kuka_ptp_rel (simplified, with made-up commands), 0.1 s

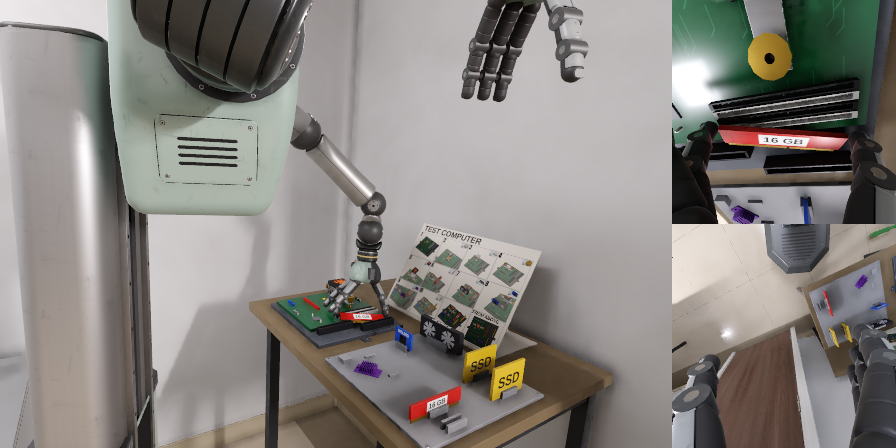R joints 157 32 -116 120 -74 54 83, 385 -143 574, 0 0 -100, 0 100 0, 126, tips 0 -75 145, 23 74 147, 0 74 147, -23 74 147. L joints 75 67 -119 81 -49 9 -71, 407 495 33, -9 -13 -99, 99 6 -9, 126, tips 0 76 144, 23 -102 129, 0 -74 146, -23 -99 132. Torso joints 904. Base. Camera 91 -561 482, 21 96 -18, 98 -20 5

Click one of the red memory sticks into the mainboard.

L: PTP_REL {A1 -0.15, A2 -0.13, A3 -0.01, A4 -0.21, A5 0.13, A6 0.08, A7 -0.02}
L: SET_middle({middle_x 0.0, middle_y 1.0, middle_z 0.0})
